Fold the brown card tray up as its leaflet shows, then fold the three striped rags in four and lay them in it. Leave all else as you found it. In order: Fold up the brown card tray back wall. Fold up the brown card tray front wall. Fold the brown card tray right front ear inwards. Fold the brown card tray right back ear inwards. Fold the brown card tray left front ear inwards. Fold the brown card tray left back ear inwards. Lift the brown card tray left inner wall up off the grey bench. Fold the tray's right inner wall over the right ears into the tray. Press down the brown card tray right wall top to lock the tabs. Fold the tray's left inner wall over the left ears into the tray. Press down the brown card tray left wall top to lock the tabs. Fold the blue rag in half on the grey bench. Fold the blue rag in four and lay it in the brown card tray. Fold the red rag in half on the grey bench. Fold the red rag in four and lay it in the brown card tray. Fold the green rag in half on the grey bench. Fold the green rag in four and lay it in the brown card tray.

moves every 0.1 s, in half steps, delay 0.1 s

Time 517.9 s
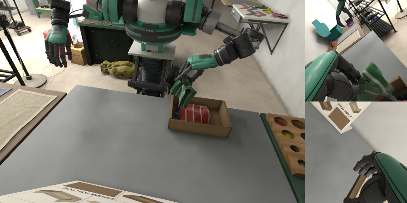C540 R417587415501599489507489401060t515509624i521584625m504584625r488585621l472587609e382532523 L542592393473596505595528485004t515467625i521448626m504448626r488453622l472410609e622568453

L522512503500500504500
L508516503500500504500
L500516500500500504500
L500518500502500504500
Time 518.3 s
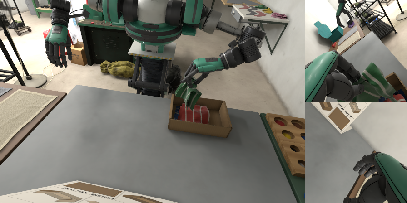C540 R417587415501599489507489401060t515509624i521584625m504584625r488585621l472587609e382532523 L546595393470595504594530486004t515467625i521448626m504448626r488453622l472410609e623568455

L500516500502500504500
L500518500
L500516500500500504500e502496502
L500516500500500504500
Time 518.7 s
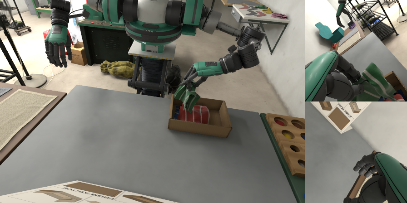C540 R417587415501599489507489401060t515509624i521584625m504584625r488585621l472587609e382532523 L546599393468595505593533486004t515467625i521448626m504448626r488453622l472410609e624568456

L494512500500500506500
L486512503502500506500
L482508503501500508500
L482506503501500508500
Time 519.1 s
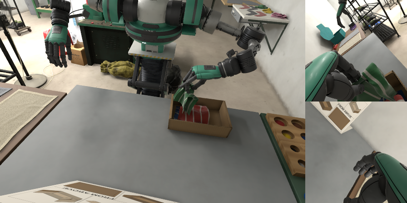C540 R417587415501599489507489401060t515509624i521584625m504584625r488585621l472587609e382532523 L544601394464593506592536486004t515467625i521448626m504448626r488453622l472410609e623569456

L480506505502500506500
L476504504500500506500
L474504504500500506500
L476502504
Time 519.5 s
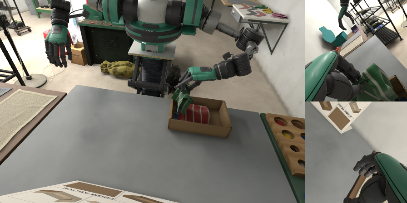C540 R417587415501599489507489401060t515509624i521584625m504584625r488585621l472587609e382532523 L539602394460591506590541486004t515466625i521448626m504448626r488453622l472410609e623571456

L476502506502500504500
L476502504502500506500
L484502503
hold
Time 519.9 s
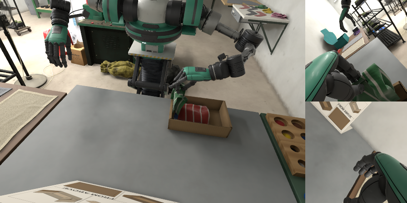C540 R417587415501599489507489401060t515509624i521584625m504584625r488585621l472587609e382532523 L534603395457590507589544487004t515466625i521448626m504448626r488453622l472410609e621573455

hold
hold
hold
hold
